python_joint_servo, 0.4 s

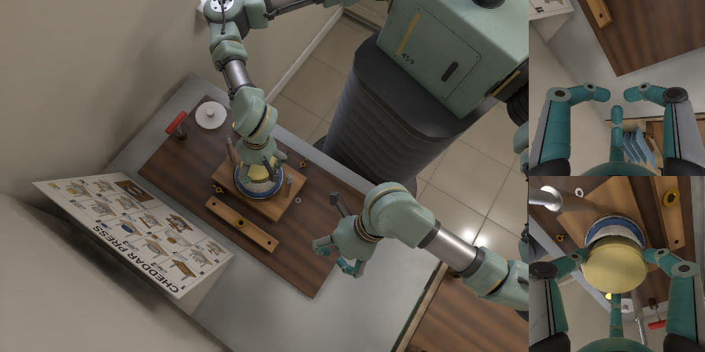R joints 80 30 -83 102 -136 114 -105, 492 -121 137, 0 0 -100, 75 -67 1, 86, tips 0 -54 147, 44 24 147, -44 23 147. L joints 89 43 -87 118 -140 104 -120, 510 178 201, 32 -3 -95, -90 -32 -29, 22, tips 0 19 132, 16 -9 132, -16 -9 132. Torso joints 433. Base. Camera 705 174 1031, -22 -27 -94, -78 63 0
right.servo_j([1.396, 0.522, -1.456, 1.776, -2.382, 1.994, -1.831])
right.gripper.move(0.086)
right.move_thumb(0.000, -0.054, 0.147)
right.move_index(0.044, 0.024, 0.147)
right.move_middle(-0.044, 0.023, 0.147)
left.servo_j([1.551, 0.752, -1.511, 2.059, -2.446, 1.821, -2.088])
left.gripper.move(0.022)
left.move_thumb(0.000, 0.019, 0.132)
left.move_index(0.016, -0.009, 0.132)
left.move_middle(-0.016, -0.009, 0.132)
torso.move(0.433)
base.move(0.000, 0.000, 0.000)

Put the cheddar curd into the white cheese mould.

right.servo_j([1.396, 0.522, -1.456, 1.775, -2.382, 1.993, -1.831])
right.gripper.move(0.092)
right.move_thumb(0.000, -0.058, 0.147)
right.move_index(0.048, 0.025, 0.147)
right.move_middle(-0.047, 0.025, 0.147)
left.move_index(0.017, -0.009, 0.132)
left.move_middle(-0.017, -0.009, 0.132)
